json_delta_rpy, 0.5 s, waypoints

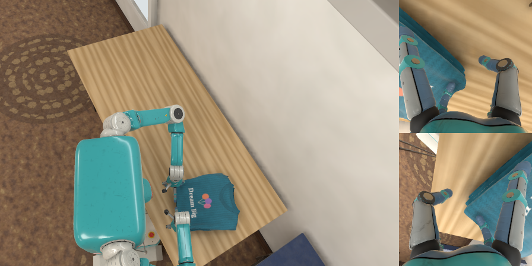R 297 -112 95, 0 0 -100, 100 -4 0, 66, tips 0 -39 123, 94 0 111, 0 40 123, -96 0 109. L 304 119 94, 1 -2 -100, -100 4 -1, 66, tips 0 40 123, 96 0 109, 0 -39 123, -96 0 109. Base. Camera 110 -347 1691, 22 43 -88, 97 -16 16

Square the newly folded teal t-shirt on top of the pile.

{"right": {"position": {"x": -3.5, "y": -0.8, "z": 55.5}, "rotation": {"roll": 0.1, "pitch": 0.0, "yaw": 0.6}, "grip": 0.54, "thumb": {"thumb_x": 0.0, "thumb_y": -2.0, "thumb_z": 0.0}, "index": {"index_x": 2.7, "index_y": 0.0, "index_z": -2.7}, "middle": {"middle_x": 0.0, "middle_y": 1.9, "middle_z": 0.0}, "ring": {"ring_x": -1.1, "ring_y": 0.0, "ring_z": -0.7}}, "left": {"position": {"x": -2.9, "y": 1.2, "z": 55.0}, "rotation": {"roll": 0.1, "pitch": 0.0, "yaw": -0.5}, "grip": 0.54, "thumb": {"thumb_x": 0.0, "thumb_y": 2.0, "thumb_z": 0.0}, "index": {"index_x": -0.1, "index_y": 0.0, "index_z": 0.1}, "middle": {"middle_x": 0.0, "middle_y": -2.2, "middle_z": 0.0}, "ring": {"ring_x": -0.7, "ring_y": 0.0, "ring_z": -0.3}}}
